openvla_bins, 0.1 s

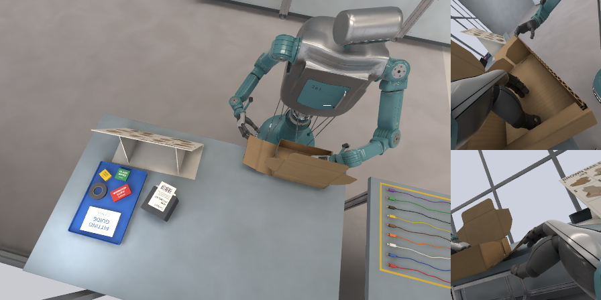R 152 -83 1319, 71 70 -7, -52 46 -72, 54, tips 15 12 124, 21 80 126, 4 82 125. L 423 84 1262, -4 41 91, 98 18 -4, 56, tips 14 -11 124, 21 -82 125, 4 -81 125. Base. Camera 2056, 3 -39 -92

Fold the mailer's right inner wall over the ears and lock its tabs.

129 129 117 122 109 122 147 128 128 128 128 128 128 128 128 128 128 128 128 128 128 128 146 128 128 128 129 129 129 128 128 128 128 128 128
